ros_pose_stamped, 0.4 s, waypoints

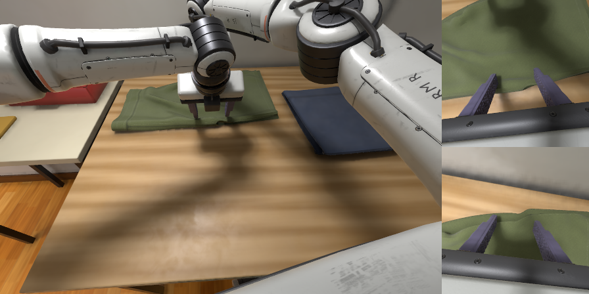R 764 -153 817, 49 -10 -87, -20 -98 1, 76. L 550 -110 819, 49 -10 -87, -20 -98 0, 76. Base. Head -16 50. Camera 144 -21 1161, 62 -18 -77, -27 -96 0
right_pose: {position: {x: 0.7635, y: -0.1527, z: 0.8169}, orientation: {x: 0.961, y: -0.095, z: 0.257, w: 0.029}}
right_gripper: {position: 0.0760}
left_pose: {position: {x: 0.5504, y: -0.1101, z: 0.8188}, orientation: {x: 0.961, y: -0.095, z: 0.259, w: 0.025}}
left_gripper: {position: 0.0760}
base: {forward: 0.0000, left: 0.0000, turn_left: 0.000}
head: {pan: -0.278, tilt: 0.872}

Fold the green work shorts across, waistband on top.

right_pose: {position: {x: 0.7635, y: -0.1529, z: 0.8003}, orientation: {x: 0.961, y: -0.095, z: 0.257, w: 0.029}}
left_pose: {position: {x: 0.5505, y: -0.1101, z: 0.8008}, orientation: {x: 0.961, y: -0.095, z: 0.259, w: 0.025}}
base: {forward: -0.0001, left: 0.0000, turn_left: 0.000}
